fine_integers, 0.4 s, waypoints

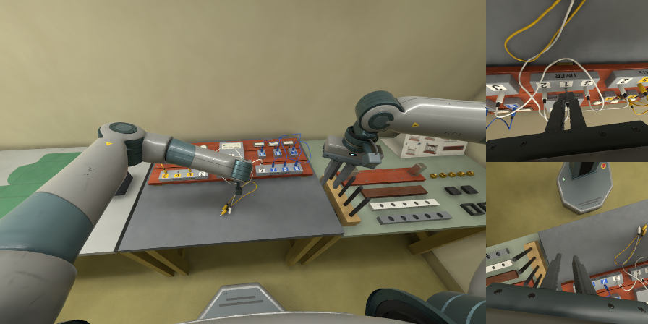R 433 -322 242, 0 0 -100, 42 91 0, 26. L 668 4 89, 70 12 -70, -17 99 0, 10. Base. Camera 136 -8 682, 68 -5 -73, -8 -100 0
43329,-32166,24191,6793,30659,48,2620,66814,431,8915,-2002,23397,847,999,0,0,0

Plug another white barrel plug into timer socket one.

43304,-32163,24206,6791,30659,48,2620,66711,378,7076,-2001,23321,840,511,-1,-14,1
